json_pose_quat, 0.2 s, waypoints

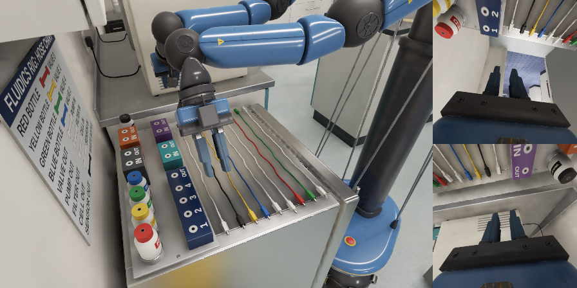R 698 -217 184, 0 -57 -82, 100 1 -1, 23. L 701 220 185, 0 57 -82, -100 -1 0, 23. Base. Camera 803 557 517, -23 -75 -62, -94 35 -7
{"right": {"position": [0.698, -0.217, 0.184], "rotation": [0.211, 0.671, 0.678, -0.213], "gripper": 0.023}, "left": {"position": [0.701, 0.220, 0.185], "rotation": [0.212, -0.677, 0.672, 0.214], "gripper": 0.023}, "base": [0.000, 0.000, 0.000]}

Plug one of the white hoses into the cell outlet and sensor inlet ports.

{"right": {"position": [0.697, -0.217, 0.164], "rotation": [0.211, 0.672, 0.678, -0.212]}, "left": {"position": [0.701, 0.219, 0.166], "rotation": [0.212, -0.677, 0.672, 0.213]}}
